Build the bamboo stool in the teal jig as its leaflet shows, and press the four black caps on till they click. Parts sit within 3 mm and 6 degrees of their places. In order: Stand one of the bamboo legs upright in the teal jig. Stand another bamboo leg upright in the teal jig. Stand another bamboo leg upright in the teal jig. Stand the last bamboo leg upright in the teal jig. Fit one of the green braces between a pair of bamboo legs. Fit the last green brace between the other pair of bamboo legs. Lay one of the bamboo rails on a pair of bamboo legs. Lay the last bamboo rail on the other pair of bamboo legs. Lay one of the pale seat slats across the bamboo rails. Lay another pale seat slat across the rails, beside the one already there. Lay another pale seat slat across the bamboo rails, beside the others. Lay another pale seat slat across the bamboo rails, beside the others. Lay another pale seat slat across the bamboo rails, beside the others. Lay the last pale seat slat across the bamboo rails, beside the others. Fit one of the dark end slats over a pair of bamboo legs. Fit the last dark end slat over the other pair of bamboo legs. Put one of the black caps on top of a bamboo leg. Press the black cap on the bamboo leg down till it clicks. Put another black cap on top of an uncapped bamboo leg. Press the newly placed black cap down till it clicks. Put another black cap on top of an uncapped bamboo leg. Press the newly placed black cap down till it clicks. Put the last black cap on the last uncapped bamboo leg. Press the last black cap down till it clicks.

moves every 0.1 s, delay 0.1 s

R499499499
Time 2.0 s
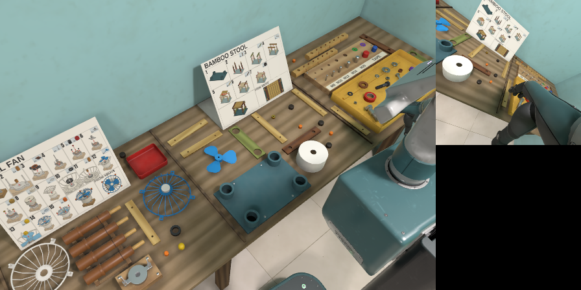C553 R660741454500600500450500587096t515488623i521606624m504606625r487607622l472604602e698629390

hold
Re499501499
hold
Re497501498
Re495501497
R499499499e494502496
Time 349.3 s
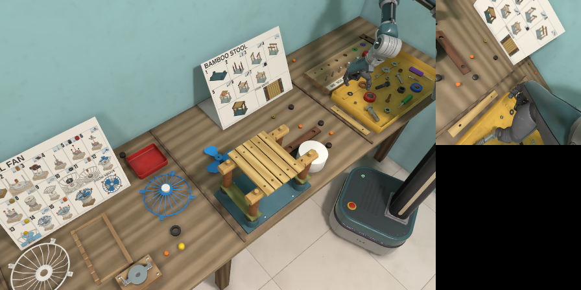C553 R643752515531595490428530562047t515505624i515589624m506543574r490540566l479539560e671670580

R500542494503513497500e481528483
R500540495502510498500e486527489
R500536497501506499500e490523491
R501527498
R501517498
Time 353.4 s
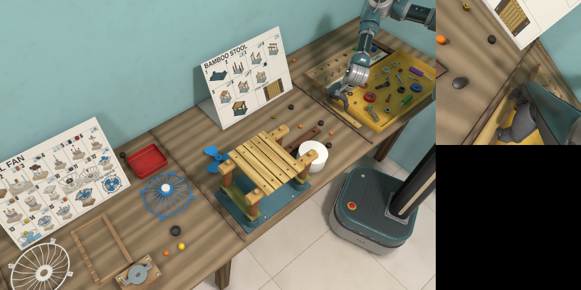C553 R635787526534593488442531575045t515505624i515587624m506543574r490540566l479539560e666699579

R489501520
R488501520i501507500
R488501520
R488501519
R488501519i500506500
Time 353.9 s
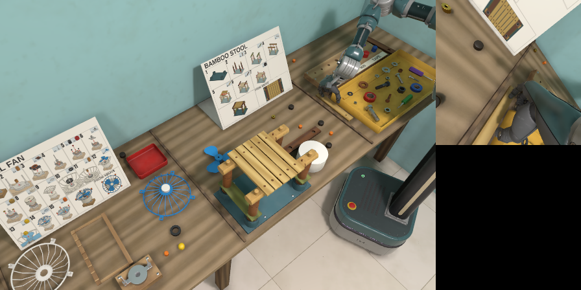C553 R629787536534593488442531575046t515505624i515589624m506543574r490540566l479539560e670698584

R489501520
R489501520
R489501520
R488501520
R488501519
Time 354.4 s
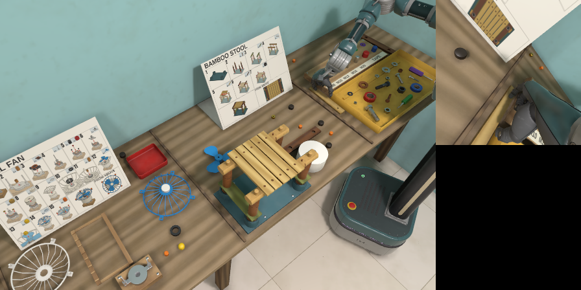C553 R622787547534593488442531575047t515505624i515590624m506543574r490540566l479539560e673698587

R489501519
R489501520
R489501520
R489501519
R489501519i500504499
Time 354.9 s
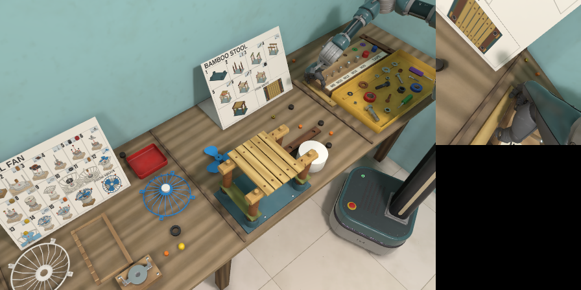C553 R616787558534593488442531575047t515505624i515590624m506543574r490540566l479539560e675698589

R488501519
R488501520i500503499
R489501519
R489501519
R489501520
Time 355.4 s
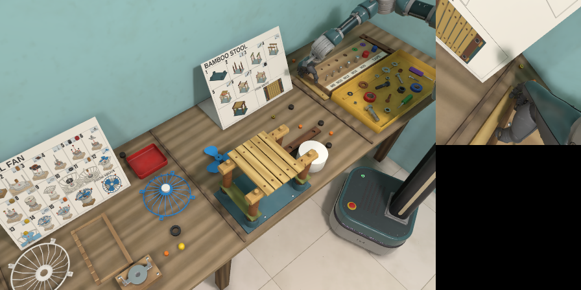C553 R609787569534593488442531575047t515505624i515590623m506543574r490540566l479539560e676699590

R489501520i501503500
R489501519
R489501519
R489501519i500503501
R489501519
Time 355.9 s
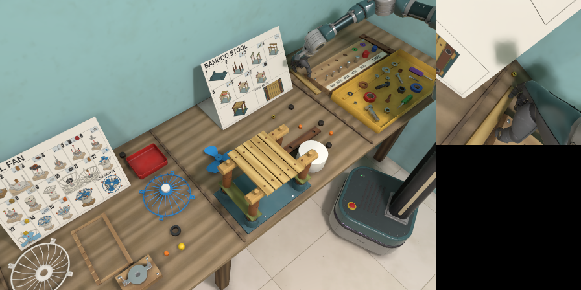C553 R603787579534593488442531575047t515505624i515589624m506543574r490540566l479539560e676701589

R489501518
R492502514
R495502509
R498501504i500506499
Ri500507499
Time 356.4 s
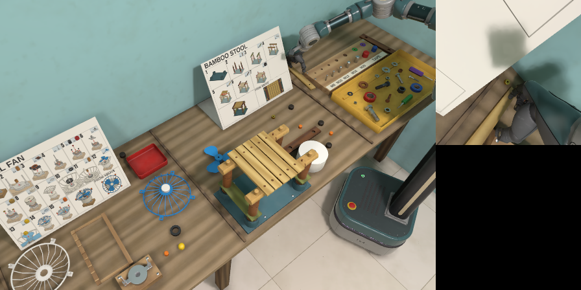C553 R599787587533593488442531575046t515505624i515587625m506543574r490540566l479539560e674703588

hold
hold
hold
hold
R501496499t500501497i500497494
R501492499t500506492i500490486
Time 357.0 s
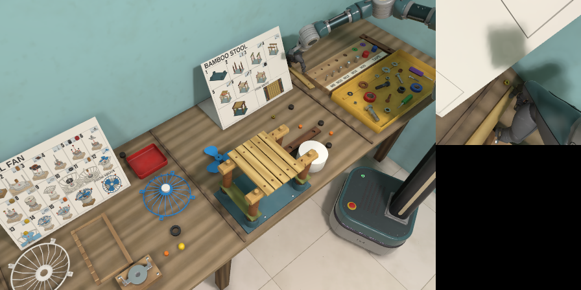C553 R599787587533593488442531575047t515505624i515590624m506543574r490540566l479539560e674703587

R501487499500498501500t501511484i501487485
R501485498500494502500t501511486i502489490
R501486497499490503500t501510491i501496496
R502489496499487504500t500503497i500497499
R502494496499484505500t500503499i500497500
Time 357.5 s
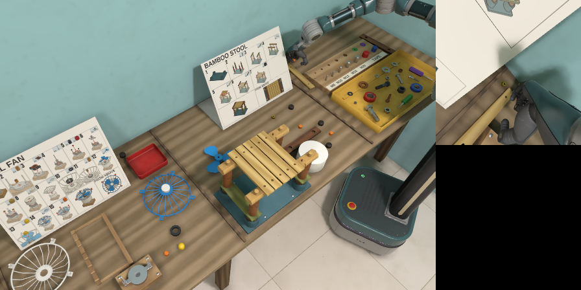C553 R599781587531594490433529568025t516519607i516575608m506543574r490540566l479539560e677700591

R502497496498482506500t500501499i500497499m500500499l500500499
R502499496498482506500i500498500m500501500l500499500e514499511
R502499496498482506500i500498499l500500499
R502499496498481506500t500502499i500496499m500500498r500500499l500500499
R503500496498482506500t500499500i500499500m500499500r500500501l500501500
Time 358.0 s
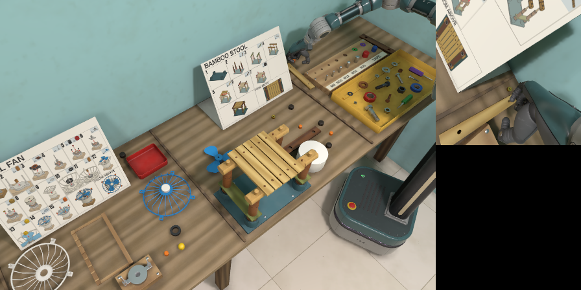C553 R599780585522597497410522538022t516521606i517571607m506544574r490540566l479539559e686699598

R503500496498482506500t501500500i500502500r500500501l500500501
R503500496498482506500t500500501m500500501
R503501496498482506500i500502500
R502502496498482507500e511503506
R502503496498482507500e510505505
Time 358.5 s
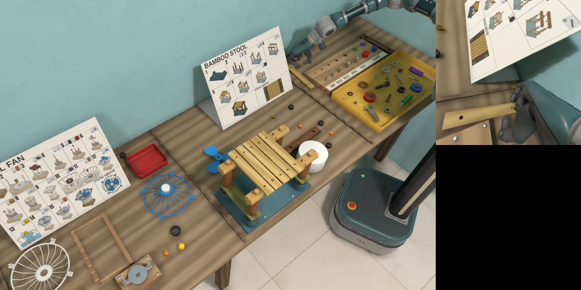C553 R600780584513599500401513508022t516521607i517573607m506543574r490540566l479539560e693701602

R502502496499482506500
R503503496499482506500
R503503497498482506500
R503503497498482506500
R502503497498482506500
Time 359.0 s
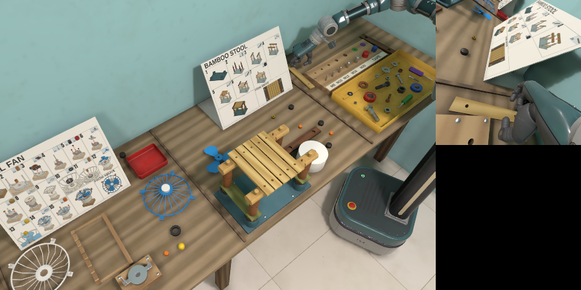C553 R601782583501600499403501474022t516522607i517573607m506543574r490540566l479539560e698705604

R502503497499483505500
R502502497499486505500
R502501497499490504500
R502501498499494502500
R501500498500497501500
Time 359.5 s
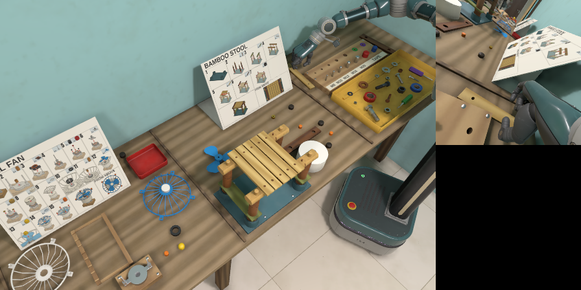C553 R601784582493600496413492451022t516522607i517573607m506543574r490540566l479539560e701713604

hold
R500499498
hold
R500500499
R500506499
R500514498
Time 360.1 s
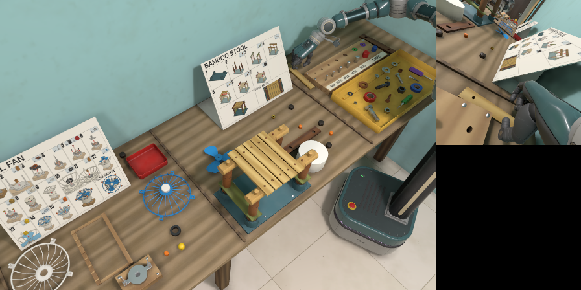C553 R601784582493600496414492450022t516522607i517573607m506543574r490540566l479539560e702713604

R500521498
R501524499e495512494
R501519500
R500512499
R500505498
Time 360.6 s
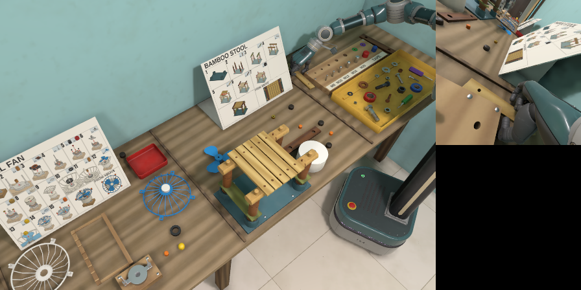C553 R601795582493600496414492450022t516522607i517573607m506543574r490540566l479539560e700719601

hold
hold
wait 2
R501500499
R501502499
R501503499
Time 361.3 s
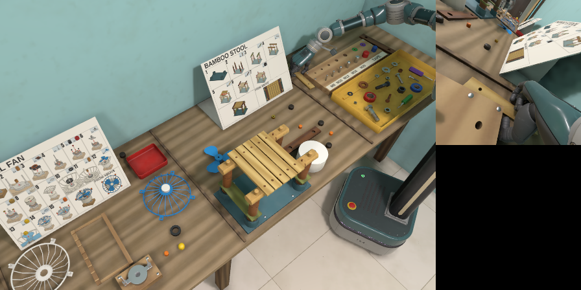C553 R601796582493600496414492450022t516522607i517573607m506543574r490540566l479539560e700720601

R500504498
R500499498
hold
R500499499
hold
